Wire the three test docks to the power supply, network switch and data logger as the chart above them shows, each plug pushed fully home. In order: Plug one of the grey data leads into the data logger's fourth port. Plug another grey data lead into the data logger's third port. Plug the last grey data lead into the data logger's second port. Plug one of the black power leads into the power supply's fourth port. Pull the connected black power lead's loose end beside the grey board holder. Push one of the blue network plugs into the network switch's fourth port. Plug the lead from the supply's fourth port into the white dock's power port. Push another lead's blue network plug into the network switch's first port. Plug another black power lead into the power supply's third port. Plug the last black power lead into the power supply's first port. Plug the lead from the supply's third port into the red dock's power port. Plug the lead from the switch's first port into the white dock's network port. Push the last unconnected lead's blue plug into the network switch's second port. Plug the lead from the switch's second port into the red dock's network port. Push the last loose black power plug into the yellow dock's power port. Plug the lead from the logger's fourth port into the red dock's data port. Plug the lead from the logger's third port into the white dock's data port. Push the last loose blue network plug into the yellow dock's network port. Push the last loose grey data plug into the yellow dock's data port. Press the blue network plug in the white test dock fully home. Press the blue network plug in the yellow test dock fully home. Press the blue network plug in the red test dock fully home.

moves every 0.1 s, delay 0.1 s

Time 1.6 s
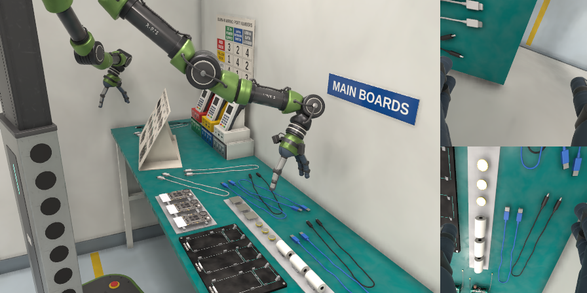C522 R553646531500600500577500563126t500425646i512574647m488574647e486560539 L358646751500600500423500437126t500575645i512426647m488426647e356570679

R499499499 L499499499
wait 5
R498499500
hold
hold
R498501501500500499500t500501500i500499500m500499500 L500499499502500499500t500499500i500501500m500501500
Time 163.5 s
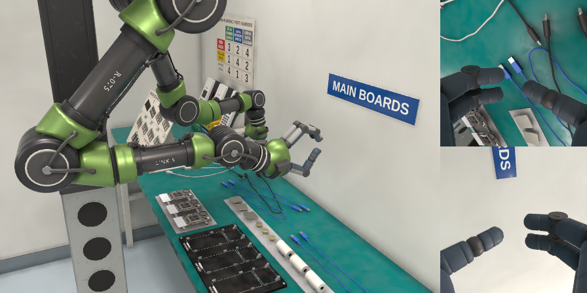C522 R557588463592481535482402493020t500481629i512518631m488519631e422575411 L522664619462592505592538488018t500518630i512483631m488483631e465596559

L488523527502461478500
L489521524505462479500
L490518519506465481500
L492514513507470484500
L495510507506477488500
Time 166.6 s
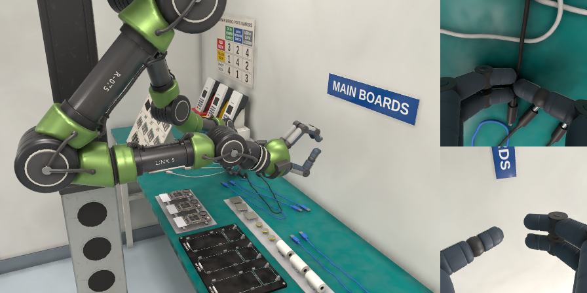C522 R557588463592481535482402493020t500481629i512518631m488519631e422575411 L515692636500600500582500557000t500509630i512494632m488493631e458597562

L490471493500506500500t500499499i500503499m500504499
L480462487500513500500t500496497i500504497m500504497
L467463480500520500500t500493495i500506496m500506496
L458468475500524500500t500491495i500507496m500506496
L453476474500526500500
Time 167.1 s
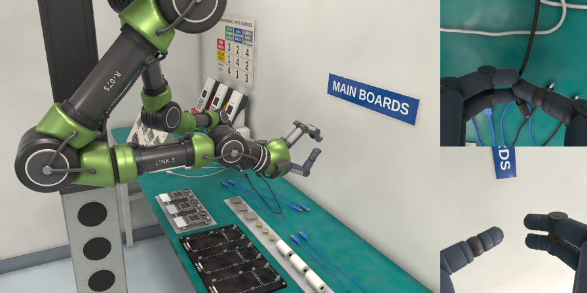C522 R557588464592481535482402493020t500481629i512518631m488519631e422575411 L510682632500600500588500547000t500508630i512496631m488496631e451600553

L449484474500526500500
L447491476499526500500
L445497477499526500500
L446505480499526500500
L447514482500526501500
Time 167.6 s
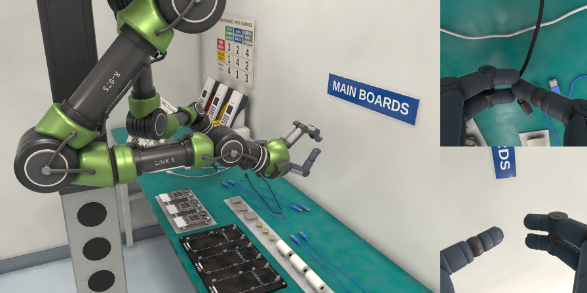C522 R557588463592481535482402493020t500481629i512518631m488519631e422575411 L489675622500600501599500512000t500507630i512497631m488496631e442602540

L451524485500525501500
L457533488499522501500
L466536491499517500500
L475534495499512500500
L484526496500507501500
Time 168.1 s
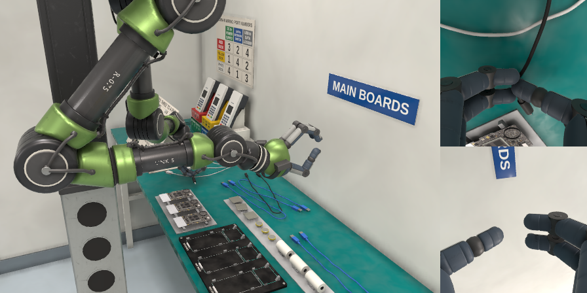C522 R557588463592481535482402493020t500481629i512518631m488519631e422575411 L468687615501600500597499477000t500507630i512497631m488496631e441602538

hold
hold
L500501499500500500500
L500500499
hold
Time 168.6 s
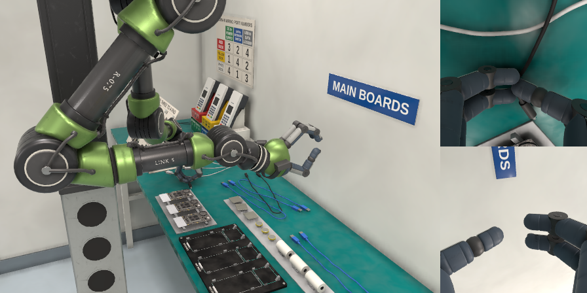C522 R557588463592481535482402493020t500481629i512518631m488519631e422575411 L465692615500600500596500472000t500507630i512497631m488496631e441602540

hold
Lt500494495i500505497m500504497
Lt500499497i500499498m500498498
Lt500507499i500490499m500491500
Lt500511500i500486500m500487500
